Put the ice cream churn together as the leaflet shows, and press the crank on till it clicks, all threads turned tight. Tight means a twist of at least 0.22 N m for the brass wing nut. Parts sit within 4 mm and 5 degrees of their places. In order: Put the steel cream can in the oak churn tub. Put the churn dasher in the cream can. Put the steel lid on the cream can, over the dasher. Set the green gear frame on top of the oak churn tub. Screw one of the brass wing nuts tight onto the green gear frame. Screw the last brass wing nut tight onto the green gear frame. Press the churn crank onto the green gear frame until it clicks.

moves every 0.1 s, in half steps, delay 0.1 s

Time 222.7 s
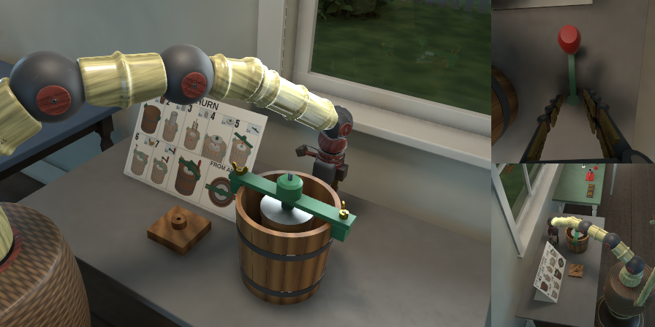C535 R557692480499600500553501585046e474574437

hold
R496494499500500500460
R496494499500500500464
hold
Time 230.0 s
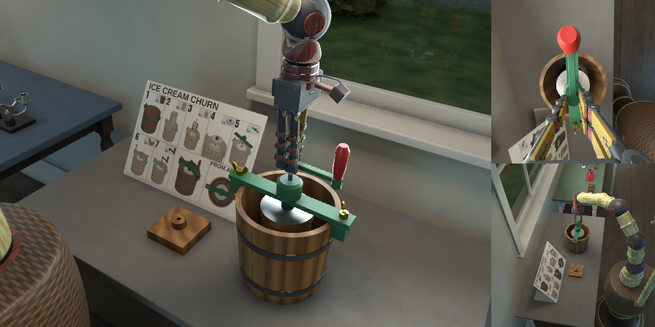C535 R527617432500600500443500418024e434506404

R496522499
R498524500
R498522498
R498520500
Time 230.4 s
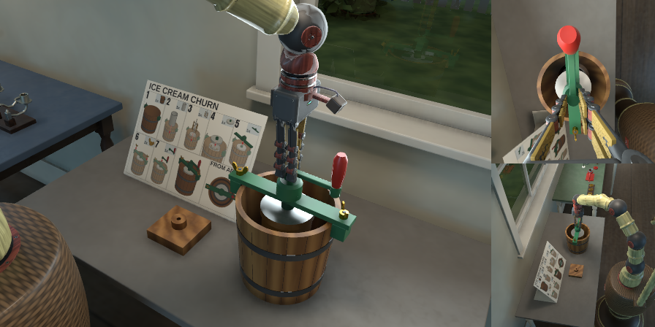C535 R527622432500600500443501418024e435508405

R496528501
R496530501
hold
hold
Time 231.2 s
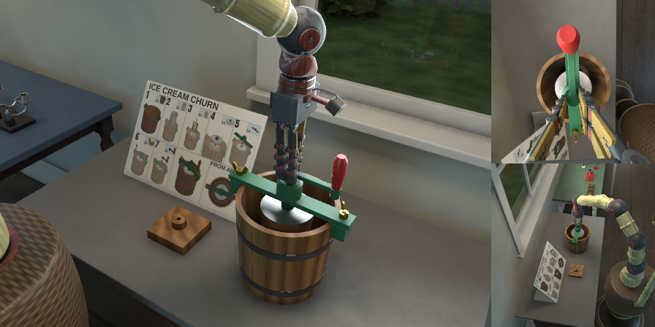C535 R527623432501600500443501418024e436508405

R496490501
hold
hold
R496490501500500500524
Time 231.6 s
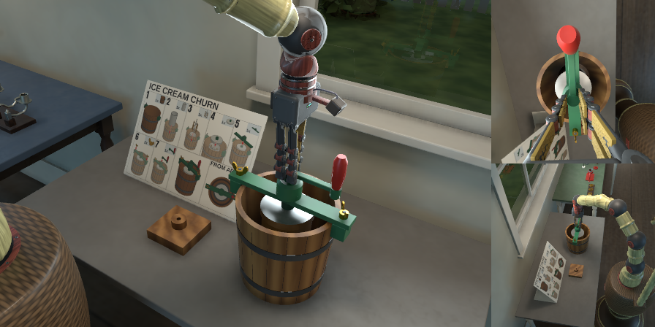C535 R527623432501600500443501418024e435508405

hold
hold
hold
hold
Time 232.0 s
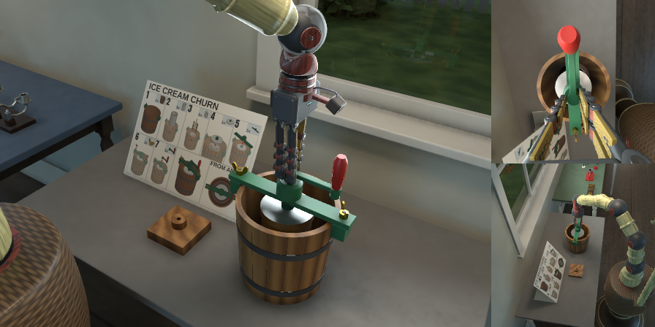C535 R527622432501600500443501418031e435507405

hold
hold
hold
R498484498
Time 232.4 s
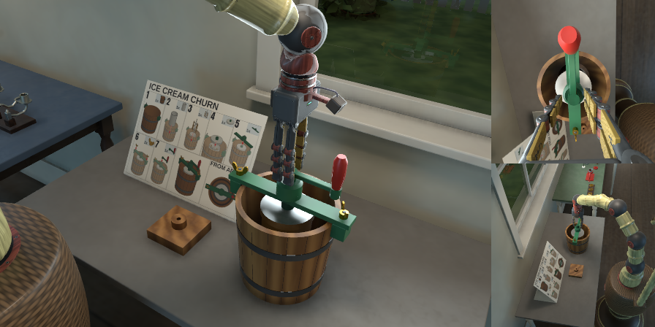C535 R527622432501600500443501418048e435507405

R498462498
R496432499
R490408497501500496500
R477400493505500489500
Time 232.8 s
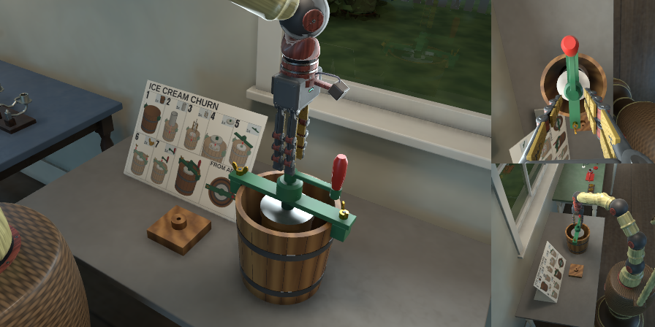C535 R527613432501600500443501418048e433505404

R458404488507500479500
R445410483508500471500
R437416482508500469500
R444430485508500473500
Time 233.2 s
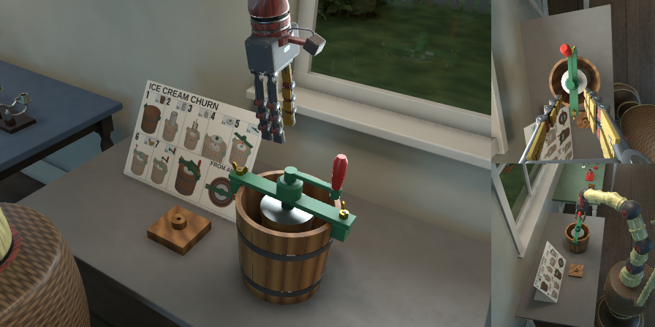C535 R517591429521598506445517418048e406493396

R460448489507500479500
R477468493504500487500
hold
R498496498
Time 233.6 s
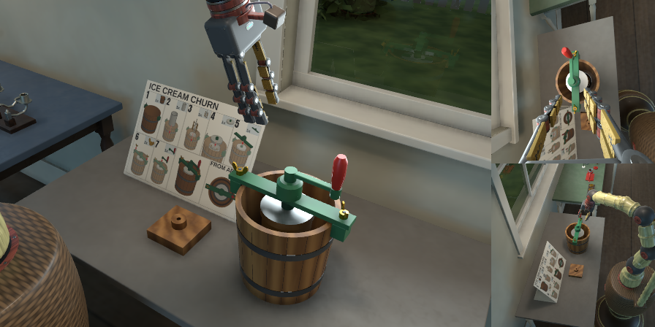C535 R511584428532594510447526419048e393491393

R500498498500500500500
hold
hold
hold
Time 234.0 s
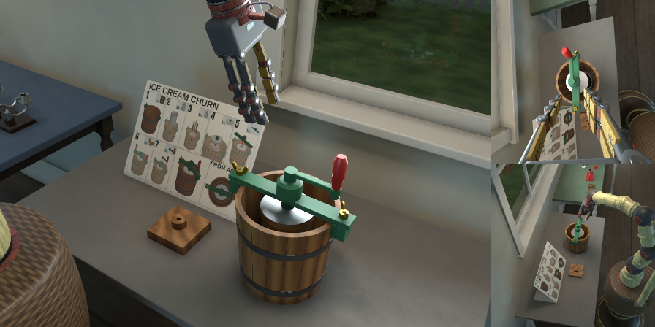C535 R512584428532594510447526419048e392490392

hold
hold
hold
hold
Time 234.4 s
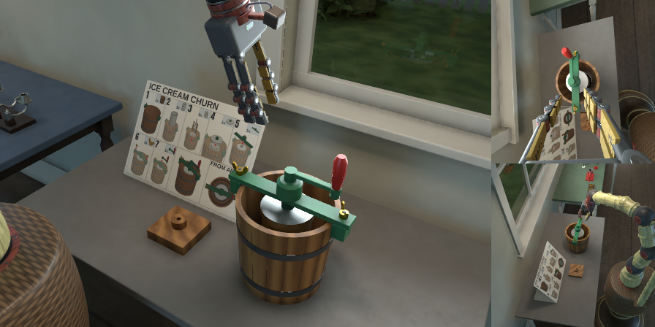C535 R511584428531594510447526419048e392490392

hold
hold
hold
hold
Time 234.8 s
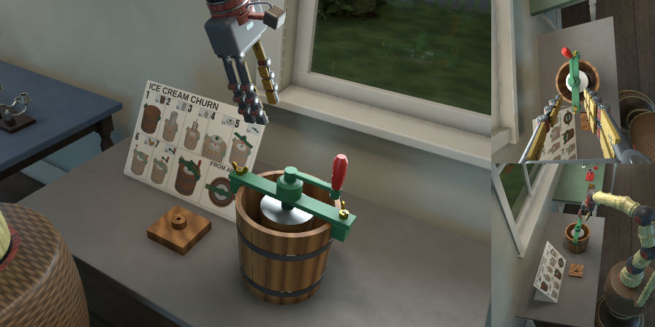C535 R511584428531594510447526419048e392490392

done
